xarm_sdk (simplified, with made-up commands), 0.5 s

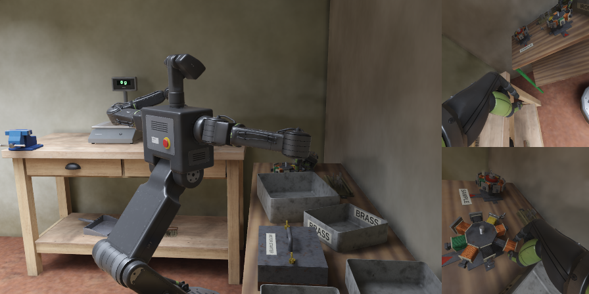R 475 -288 79, 4 31 -95, 100 -10 1, 9, tips 15 30 124, 15 63 125, 7 45 63, -10 43 56, -22 41 51. L 334 310 222, 1 0 -100, -87 50 -1, 0, tips 15 -36 124, 16 -58 125, 6 -43 75, -10 -40 66, -21 -39 59. Base. Camera -909 -1302 562, 65 73 -21, 74 -67 -2
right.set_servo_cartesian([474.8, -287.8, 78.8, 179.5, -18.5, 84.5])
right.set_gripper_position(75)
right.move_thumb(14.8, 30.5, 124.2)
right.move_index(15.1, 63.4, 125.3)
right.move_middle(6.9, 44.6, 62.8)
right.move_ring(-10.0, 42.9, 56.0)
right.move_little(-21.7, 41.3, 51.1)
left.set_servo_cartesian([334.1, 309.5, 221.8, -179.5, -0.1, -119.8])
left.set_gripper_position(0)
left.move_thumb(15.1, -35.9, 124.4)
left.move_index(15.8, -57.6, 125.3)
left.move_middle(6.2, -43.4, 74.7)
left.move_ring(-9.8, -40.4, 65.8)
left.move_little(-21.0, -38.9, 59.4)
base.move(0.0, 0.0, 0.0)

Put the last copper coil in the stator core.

right.set_servo_cartesian([474.8, -277.4, 78.3, 179.7, -20.4, 84.6])
right.set_gripper_position(0)
right.move_thumb(17.1, 50.9, 116.8)
right.move_index(18.3, 42.8, 118.0)
right.move_middle(6.9, 44.6, 62.7)
right.move_ring(-10.1, 43.1, 55.8)
right.move_little(-21.0, 40.4, 51.8)
left.set_servo_cartesian([334.3, 309.5, 221.8, -179.5, 0.0, -119.8])
left.move_thumb(14.9, -35.9, 124.4)
left.move_index(15.5, -58.5, 126.0)
left.move_middle(5.7, -43.9, 74.4)
left.move_ring(-9.9, -40.1, 66.4)
left.move_little(-21.2, -39.1, 59.1)
